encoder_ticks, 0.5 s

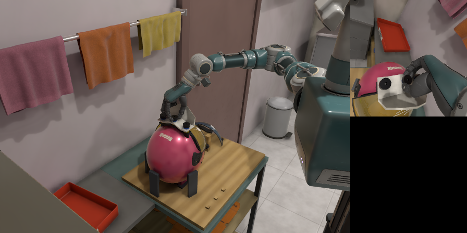R joints 63 83 -63 114 84 -54 4, 491 -295 1093, 0 0 -100, 89 46 0, 19, tips 15 30 124, 24 62 125, 7 65 125, -10 40 57, -21 41 52. Torso joints 805. Base. Camera 308 642 1639, 17 -85 -50, -98 -19 0
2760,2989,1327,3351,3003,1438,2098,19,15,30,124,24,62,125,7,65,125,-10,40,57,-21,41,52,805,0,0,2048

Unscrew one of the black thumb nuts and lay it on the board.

2757,2977,1339,3301,3128,1424,1882,3,18,52,116,22,51,121,6,55,121,-10,43,56,-21,41,52,805,0,0,2048
